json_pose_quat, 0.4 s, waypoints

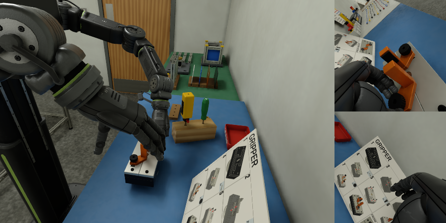R 554 -362 348, 0 0 -100, 97 26 0, 81, tips 13 -10 103, 18 89 104, 3 90 105, -11 90 102, -24 88 86. L 534 -56 115, 0 0 -100, -14 99 0, 23, tips 13 -21 105, 20 -56 105, 5 -56 106, -8 -34 56, -18 -33 50. Base. Camera 653 -596 570, -13 85 -51, 99 16 3
{"right": {"position": [0.554, -0.362, 0.348], "rotation": [0.000, 0.608, 0.794, -0.001], "gripper": 0.081, "thumb": [0.013, -0.010, 0.103], "index": [0.018, 0.089, 0.104], "middle": [0.003, 0.090, 0.105], "ring": [-0.011, 0.090, 0.102], "little": [-0.024, 0.088, 0.086]}, "left": {"position": [0.534, -0.056, 0.115], "rotation": [0.000, -0.071, 0.997, -0.001], "gripper": 0.023, "thumb": [0.013, -0.021, 0.105], "index": [0.020, -0.056, 0.105], "middle": [0.005, -0.056, 0.106], "ring": [-0.008, -0.034, 0.056], "little": [-0.018, -0.033, 0.050]}, "base": [0.000, 0.000, 0.000]}

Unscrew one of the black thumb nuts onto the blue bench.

{"left": {"position": [0.534, -0.056, 0.111], "rotation": [0.002, -0.071, 0.997, 0.000], "gripper": 0.005, "thumb": [0.015, -0.044, 0.097], "index": [0.019, -0.046, 0.102], "middle": [0.004, -0.045, 0.101], "ring": [-0.008, -0.034, 0.053], "little": [-0.018, -0.033, 0.048]}}
